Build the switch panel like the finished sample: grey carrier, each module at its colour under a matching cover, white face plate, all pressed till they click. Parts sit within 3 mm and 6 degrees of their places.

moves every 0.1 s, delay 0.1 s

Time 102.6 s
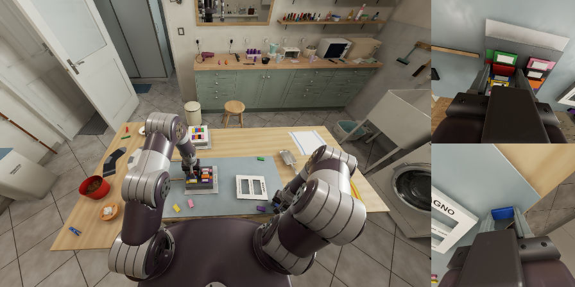C550 R584709312500600500581500441044e577582302 L466694355500600501600500504056e462572327

R499481499500499500500 L499492499
R492468502500496500500 L498485498500502499500
R481457505500494500500 L496479498500506499500
R464460509500493500500 L488483494500513500500
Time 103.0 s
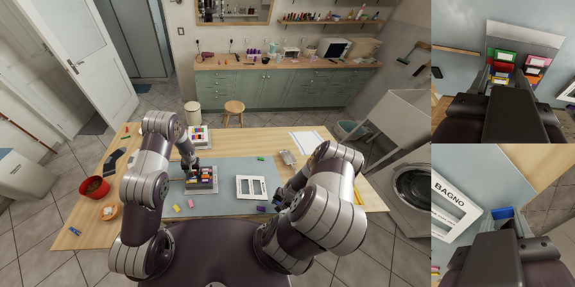C550 R582698313500600500583500444044e573575300 L465690354501600501600499502056e461569325

R448473515500492501500 L476493488500520500500
R438485519500490501500 L469500485500523500500
R434492520499489501500 L469502485499525500500
R434495519500489502500 L471502486499526501500
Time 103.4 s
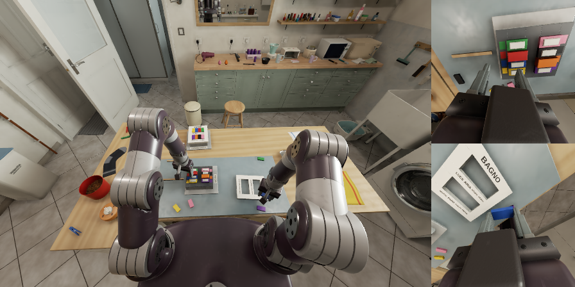C550 R560688320502600500590498456044e557564300 L455687350501600501596499472056e455565323

R434496518500488502500 L472502486500527501500
R434495518500488502500 L474502486500527500500
R434495518500488502500 L474502487500527500500
R434495519500488502500 L474502487500527500500
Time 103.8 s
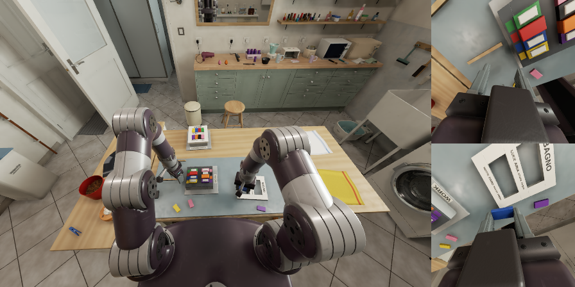C550 R532686329502600500596498472044e539564303 L443688344501600500576499435056e446564322

R434495519500488502500 L474502487500526501500
R435495518500489502500 L473502487500526501500
R435495518500489502500 L472502486500527500500
R435495518500490502500 L470502485500526500500
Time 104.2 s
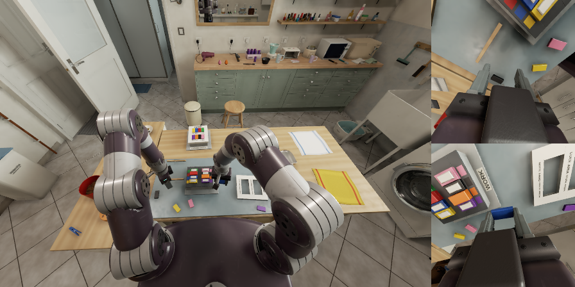C550 R501684339501600500600499491044e519568306 L430690338501600500540499408056e435564320

R436495519500491501500 L468502484500524501500
R441496517500492501500 L470504484500519501500
R449497515501494502500 L475506487500513501500
R461501511501496502500 L483507491500507501500
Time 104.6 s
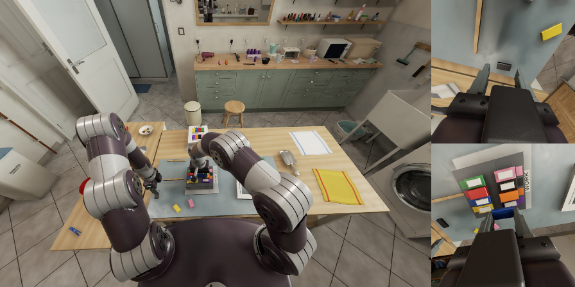C550 R478682346501600499600499502044e509574308 L418691332501600500514500401056e427565317

R474507507 L492509495
R486512504 L497509498
R495513501 L500506499500500500500
R500509500 L501503499
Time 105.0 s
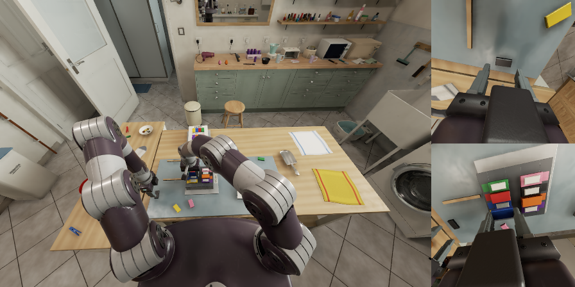C550 R468687349500600500600500505044e502582311 L414696330500600499509499400056e422569318

hold
hold
hold
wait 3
L502499499
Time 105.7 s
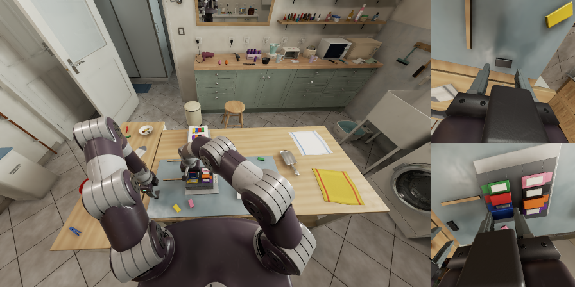C550 R468687349500600500600500505044e502583311 L414696330500600499509499400056e421570318

R502499499 L503499500
hold
hold
hold
R501505498 L501502498
